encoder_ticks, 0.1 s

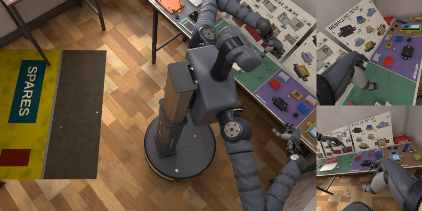R joints 128 100 -145 130 120 -32 10, 369 -211 943, -19 76 -62, 97 25 0, 32, tips 15 15 124, 15 79 126, 6 43 75, -10 40 66, -21 39 59. L joints 70 65 -70 126 63 -63 57, 484 177 944, -5 -25 -97, -98 19 0, 53, tips 15 -1 124, 15 -93 126, 6 -44 74, -10 -40 66, -21 -39 59. Torso joints 642. Base. Camera -354 -470 2164, 13 38 -92, 97 -24 4
3509,3183,403,3532,3416,1686,2166,32,15,15,124,15,79,126,6,43,75,-10,40,66,-21,39,59,2843,2784,1256,3483,2769,1333,2701,53,15,-1,124,15,-93,126,6,-44,74,-10,-40,66,-21,-39,59,642,0,0,2048

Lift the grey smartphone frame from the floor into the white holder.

3509,3178,401,3532,3416,1690,2168,32,14,14,124,14,79,126,5,43,74,-10,41,66,-22,39,59,2843,2786,1256,3481,2771,1335,2699,53,15,-1,124,15,-92,125,6,-44,74,-10,-40,65,-21,-39,59,642,-1,0,2030
